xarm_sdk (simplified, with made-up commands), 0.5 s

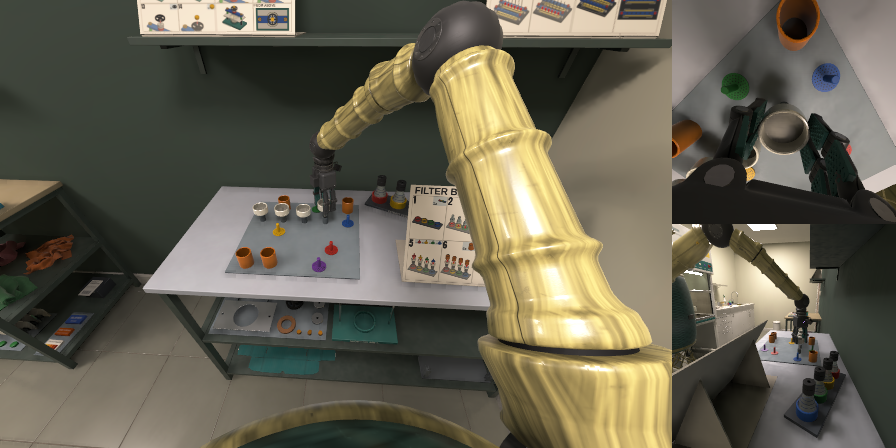R 889 -148 98, 0 0 -100, -95 -32 0, 54. Base. Head -13 40. Camera 134 -19 644, 75 -17 -64, -22 -98 0
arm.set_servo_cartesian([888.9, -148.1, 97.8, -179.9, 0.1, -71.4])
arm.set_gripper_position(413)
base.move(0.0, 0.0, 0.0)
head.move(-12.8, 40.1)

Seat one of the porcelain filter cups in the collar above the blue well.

arm.set_servo_cartesian([876.3, -229.0, 155.0, -180.0, 0.2, -71.5])
arm.set_gripper_position(369)
